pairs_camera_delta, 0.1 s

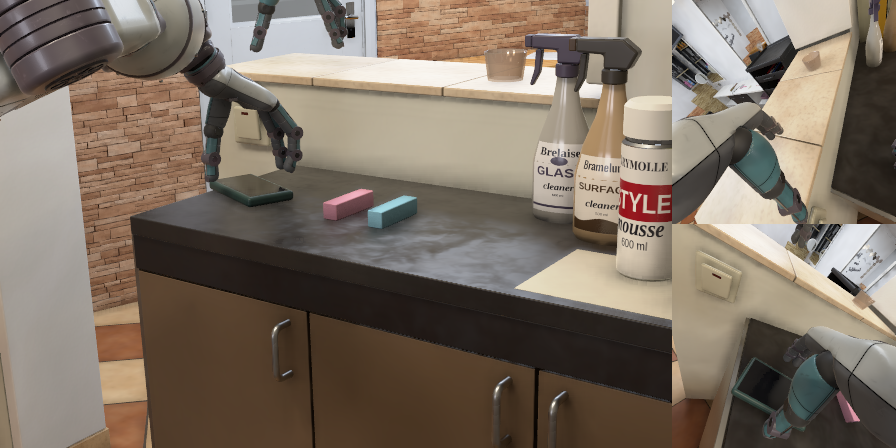R -139 -94 1608, 3 96 28, 86 -17 48, 106, tips 21 -5 153, 30 121 155, 6 123 155. L -68 -322 1782, 4 96 28, -99 7 -12, 119, tips 22 14 152, 30 -130 154, 6 -130 154. Camera 1385, -4 -96 -28

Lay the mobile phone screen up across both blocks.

R: position x=+3 y=+17 z=+5 grip=-8 thumb thumb_x=+0 thumb_y=+5 thumb_z=+0 index index_x=+0 index_y=-4 index_z=+0 middle middle_x=+0 middle_y=-3 middle_z=+0 | L: position x=+1 y=+0 z=+0
